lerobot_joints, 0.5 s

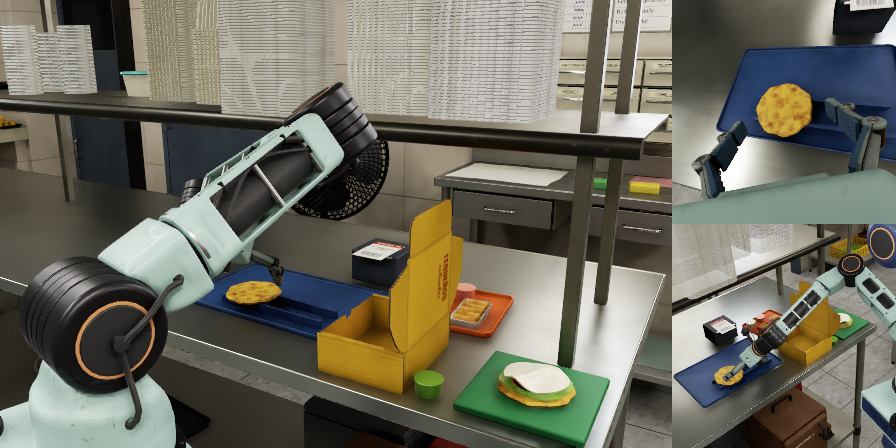R joints -1 64 68 109 -121 52 -88, 499 467 79, 56 41 -72, 59 -81 0, 127. Torso joints 408. Base. Camera -155 -561 532, 63 72 -27, 75 -66 -1
{"j1.pos": -0.7, "j2.pos": 63.6, "j3.pos": 67.7, "j4.pos": 108.6, "j5.pos": -121.2, "j6.pos": 52.1, "j7.pos": -87.9, "grip.pos": 92, "t1.pos": 408.4, "forward.pos": 0.0, "left.pos": 0.0, "turn_left.pos": 0.0}

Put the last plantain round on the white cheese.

{"j1.pos": -2.2, "j2.pos": 65.3, "j3.pos": 66.5, "j4.pos": 105.6, "j5.pos": -121.4, "j6.pos": 51.1, "j7.pos": -88.7, "grip.pos": 96, "t1.pos": 408.4, "forward.pos": -0.1, "left.pos": -0.2, "turn_left.pos": 0.0}
